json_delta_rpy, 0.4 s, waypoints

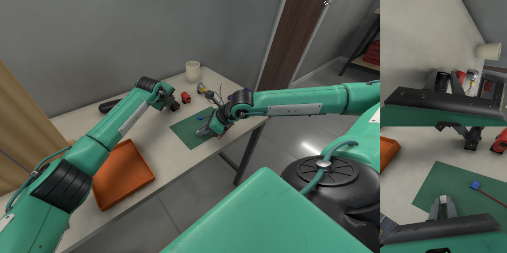R 466 -363 818, 50 34 -80, 55 -84 -1, 16. L 689 -356 837, 39 -56 -73, 10 -76 64, 34. Camera 120 -52 1304, 57 -42 -70, -59 -80 0

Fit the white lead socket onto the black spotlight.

{"right": {"position": {"x": 4.4, "y": -0.8, "z": 12.0}, "rotation": {"roll": -0.1, "pitch": -0.1, "yaw": 0.0}, "grip": 0.00}, "left": {"position": {"x": 0.4, "y": 0.6, "z": 0.4}, "rotation": {"roll": -0.1, "pitch": -0.2, "yaw": 0.2}, "grip": 0.00}}
